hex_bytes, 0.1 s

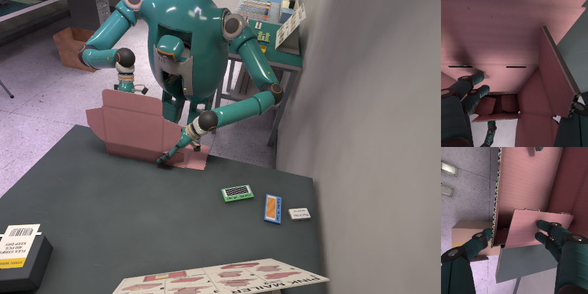R -300 674 842, 2 93 -37, 8 -37 -92, 72, tips 0 -45 145, 12 44 146, -12 43 147. L -138 728 718, -69 72 -3, -6 -10 -99, 89, tips 0 52 146, 12 -58 145, -12 -51 147. Base. Camera 1558, 8 68 73, 99 -12 0

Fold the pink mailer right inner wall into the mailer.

7FD81681F8587FF80C72A80080080080080080080080080080080080080080080068C800800800800800800800800800800800800
